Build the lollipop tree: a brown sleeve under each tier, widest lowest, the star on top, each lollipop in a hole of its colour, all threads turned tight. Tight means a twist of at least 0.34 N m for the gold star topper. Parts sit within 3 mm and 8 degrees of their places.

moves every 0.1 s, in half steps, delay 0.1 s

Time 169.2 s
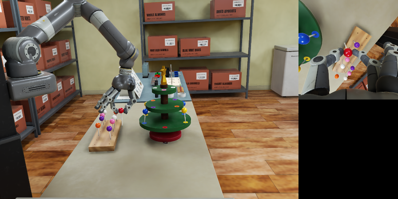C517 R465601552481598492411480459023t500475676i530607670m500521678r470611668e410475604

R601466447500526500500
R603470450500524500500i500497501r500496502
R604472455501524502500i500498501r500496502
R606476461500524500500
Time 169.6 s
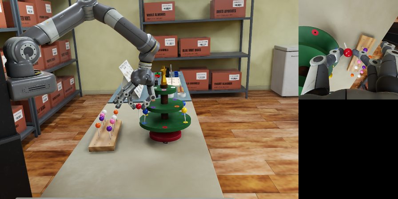C517 R488593542479598496405479478023t500475676i530601673m500521678r470606671e426480594

R607482468502524499500r500496502
R597488488502522499500
R583496506502520499500
R554502521502512499500
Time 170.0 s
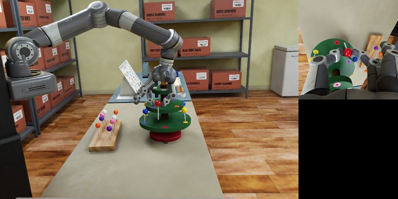C517 R511589537477597500403477495023t500475676i530600674m500521678r470602673e442490580

R524506527500504497500
R505504519500502497500
R499500508
hold
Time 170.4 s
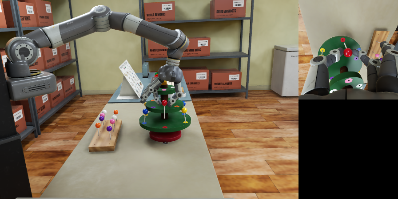C517 R516590541478597502402478500023t500475676i530600674m500521678r470601673e445495578

hold
hold
hold
hold
hold
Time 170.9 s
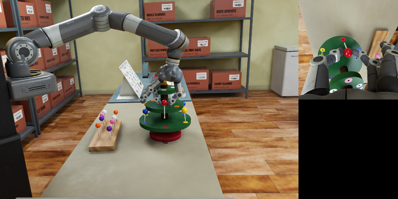C517 R516590541478598502402478499023t500475676i530600674m500521678r470601673e445494578

hold
R500514500
R500528500
R499538498500500497500
R499540498
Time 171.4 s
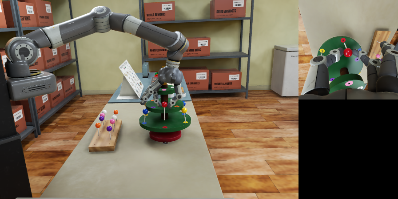C517 R516593541478598502402478499023t500475676i530600674m500521678r470601673e445496578

R500532500
R502524499
R500520500
R500516500
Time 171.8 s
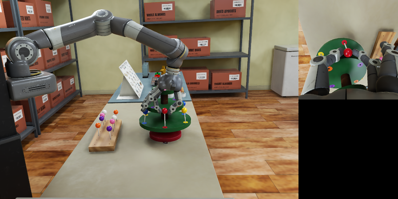C517 R516601540479598502402479499023t500475676i530600674m500521678r470601673e446500579

R500514500
R500514500
R500510500
hold
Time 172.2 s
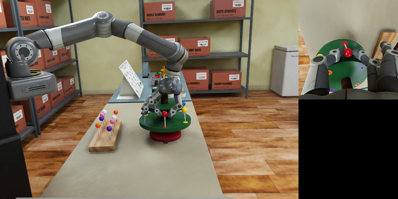C517 R516604541479598502402479499023t500475676i530600674m500521678r470601673e447502579

hold
hold
hold
hold
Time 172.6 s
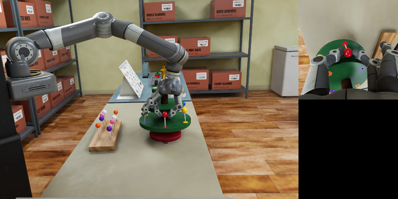C517 R516605541479598502402479499023t500475676i530600674m500521678r470601673e447502579

hold
hold
hold
hold
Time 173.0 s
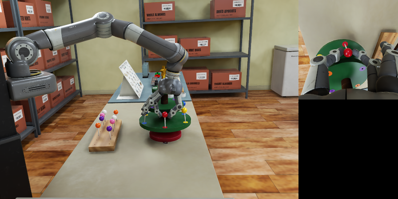C517 R516605541479598502402479499023t500475676i530600674m500521678r470601673e447502579

hold
hold
hold
hold
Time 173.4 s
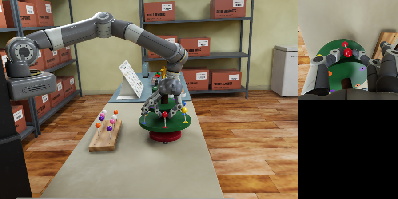C517 R516605541479598502402479499023t500475676i530600674m500521678r470601673e447502579

hold
hold
hold
hold
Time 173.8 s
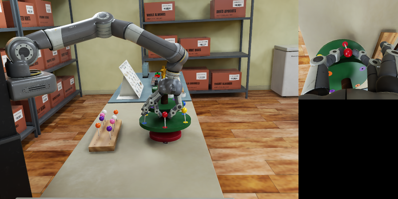C517 R516605541479598502402479499023t500475676i530600674m500521678r470601673e447502579

hold
hold
hold
hold
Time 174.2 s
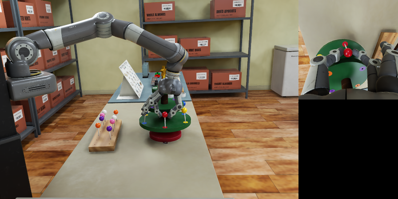C517 R516605541479598502402479499023t500475676i530600674m500521678r470601673e447502579

hold
hold
hold
hold
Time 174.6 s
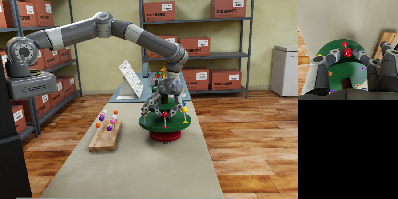C517 R516605541479598502402479499023t500475676i530600674m500521678r470601673e447502579

R499500496506500501500t500503499m500495498
R499502493512500499500t500501500m500499500
R498502491509500498500t500499500m500501500
R498500494506500501500t500497500m500502500
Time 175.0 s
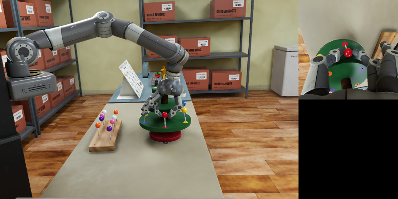C517 R516605540480598506402480498024t500475676i530600674m500522678r470601673e448501577

Rt500496500m500503500
R502498499502500499500t500493500i500504498m500508500r500504498
R503490500t500491500i500514491m500511500r500513492
R503480500t500494500i500516490m500508500r500516490
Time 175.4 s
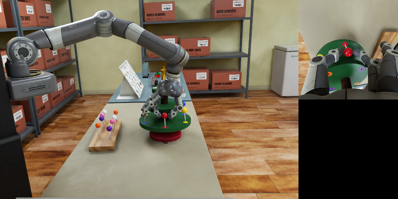C517 R516605539480598509402480498031t500471676i530601674m500525679r470602673e448501575

R501476492i500516489r500516489
R492476483500498500500i500512491r500512491
R470466475500492500500t500499500i500508493r500507494
R445454474498482501500i500505495r500504496
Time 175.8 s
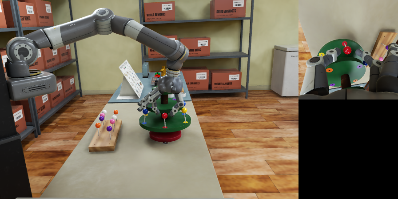C517 R515600537480598509402480497045t500465676i530619662m500533679r470620661e448497574

R415458492497474500500i500503497
R396472510497468500500r500504496
R388488526496464501500r500503497
R389498533494464502500
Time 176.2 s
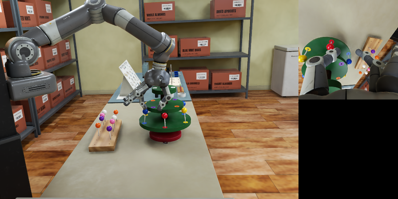C517 R498592535480598504404481479046t500464676i530624657m500533679r470620661e437483581

R388504538496464501500
R389508543496464501500r500503497
R392514543496466501500r500503497
R393520545496466501500
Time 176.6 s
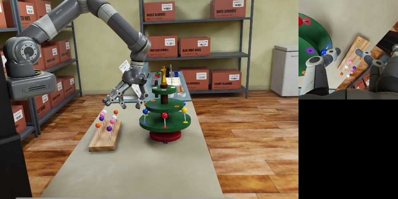C517 R474593543481598496413482454046t500464676i530624657m500533679r470619662e419470593

R396526548497464500500r500503497e415476538
R398530548497464500500r500507494e417480534
R400538547497466500500r500507494
R406544545497466500500
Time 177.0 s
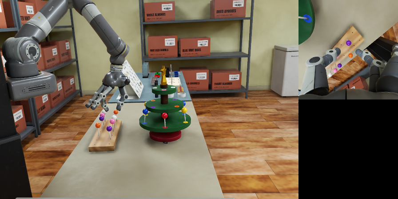C517 R450598553485598489429481432046t500464676i530624657m500533679r470618663e400464600

R421552538499468498500
R438554531499474498500
R463546518499482498500
R485532509500488500500
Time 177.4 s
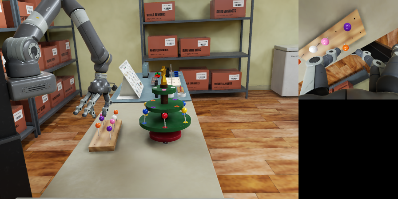C517 R433610562489598484447481418046t500464676i530624657m500533679r470625657e389464605

R496516501
R500504500
hold
hold
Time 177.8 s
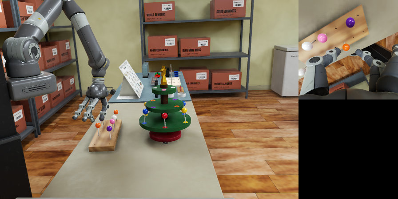C517 R430614563490598483451481415046t500464676i530624657m500533679r470625657e390465606

hold
R500512500t500505500m500494500
R500524500
R500532500t500505500m500494500
R500536500t500505500m500494499
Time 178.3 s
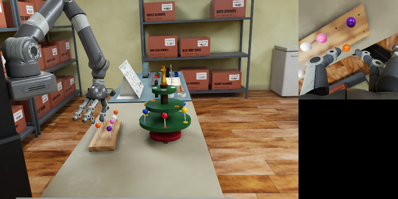C517 R430617563490598483451481415039t500467676i530624657m500529679r470625657e392467607

R500530500t500505500m500494499
R500520500t500505500m500494500
R500510500t500505500m500495500
Rt500505500m500495500
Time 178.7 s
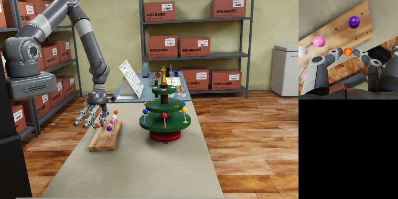C517 R430623563490598483451480415027t500472676i530624657m500523678r470625657e397472609

Rt500501500m500497499
R500496500t500503498i500497503m500493497r500498502
R502478499t500504498i500493505m500492497r500493506
R502456499t500506498i500493506m500491497r500491508
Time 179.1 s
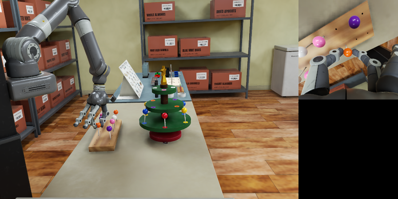C517 R431623563490598483451481415024t500474676i530623658m500521678r470624658e397472609

R502442496i500492506m500492498r500491507
R507432489500502500500i500492506r500493505
R522418476500504500500i500492505r500495503
R535410460500506500500i500492505
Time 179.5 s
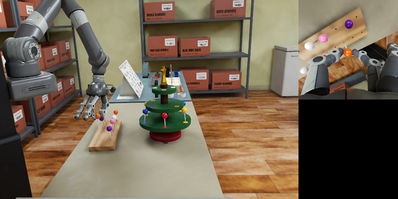C517 R432609561491598484450481415023t500474676i530613665m500521678r470610669e389463605

R550412446498506501500i500492505r500503498
R562422442497506500500
R570432441497506500500i500495503
R579438442500508500500i500494503r500503498
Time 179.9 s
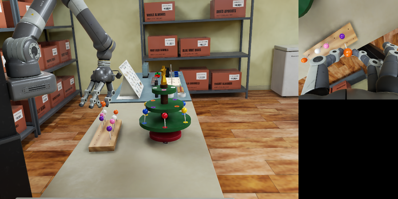C517 R444590550490598484446481418023t500474676i530605671m500521678r470608670e387454596

R588442444499508498500
R593448451497506500500
R599456461497506500500
R604462470499506498500
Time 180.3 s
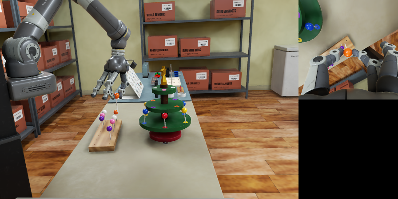C517 R463578538490598484442481421023t500474676i530600673m500521678r470610669e398454591

R608466480499506498500
R611468490499506498500
R610474506500506497500
R611480516500506497500
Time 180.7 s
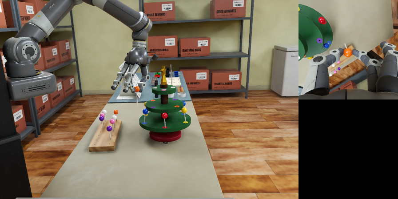C517 R488570535489598484438480424023t500474676i530600673m500521678r470611669e413461588

R609484527500506497500
R608488538500506497500
R604494549500506497500
R598500558500506497500
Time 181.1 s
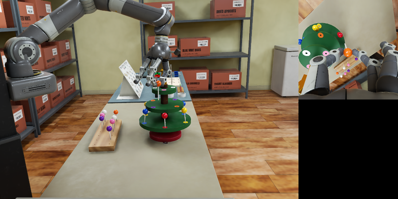C517 R512567542489598484434480428023t500474676i530600673m500521678r470611669e428472585

R586504560500506497500
R571510556502506499500
R546514540
R525514526
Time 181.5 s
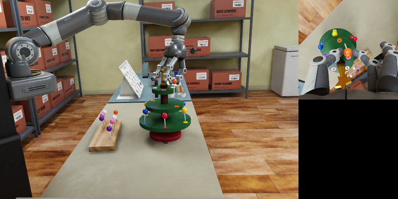C517 R530568554487598484431480431023t500474676i530600673m500521678r470611669e440487580

R508506514502500496500
R501502504
R500500500
hold
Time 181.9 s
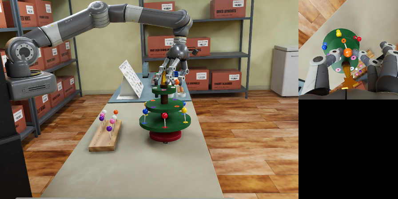C517 R532570556489598484430481431023t500474676i530600673m500521678r470611669e442490579

hold
hold
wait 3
R500512500
R500528500
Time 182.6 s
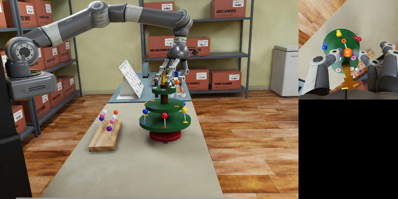C517 R532570556489598485430481431023t500474676i530600673m500521678r470611669e442490580

R499538498501500502500
R499538498
R499532498
R498524501502500499500
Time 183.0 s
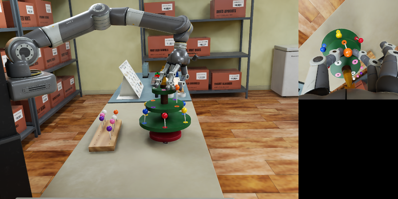C517 R532577556488598485430481431023t500474676i530600673m500521678r470611669e443493580

R501518502
R500516500
R500516500
R500514500
